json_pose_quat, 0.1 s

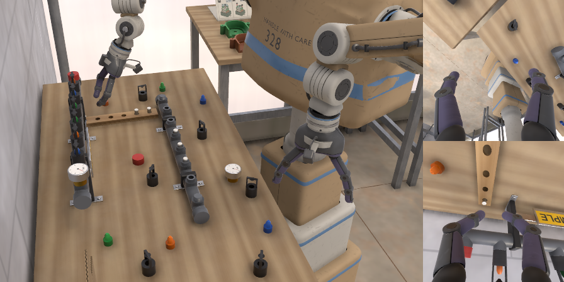R 409 -460 101, 44 -17 -88, 28 96 -5, 31, tips 0 -24 146, 0 24 146. L 290 275 189, 0 0 -100, 50 -87 0, 126, tips 0 75 146, 0 -74 147. Base. Camera 939 791 840, -50 -66 -56, -80 60 1
{"right": {"position": [0.409, -0.460, 0.101], "rotation": [0.235, 0.130, 0.962, -0.057], "gripper": 0.031, "thumb": [0.000, -0.024, 0.146], "index": [0.000, 0.024, 0.146]}, "left": {"position": [0.290, 0.275, 0.189], "rotation": [0.001, -0.966, -0.257, -0.001], "gripper": 0.126, "thumb": [0.000, 0.075, 0.146], "index": [0.000, -0.074, 0.147]}, "base": [0.000, 0.000, 0.000]}

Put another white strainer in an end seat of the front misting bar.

{"right": {"position": [0.423, -0.495, 0.088], "rotation": [0.267, 0.177, 0.946, -0.053]}, "left": {"position": [0.290, 0.275, 0.188]}}
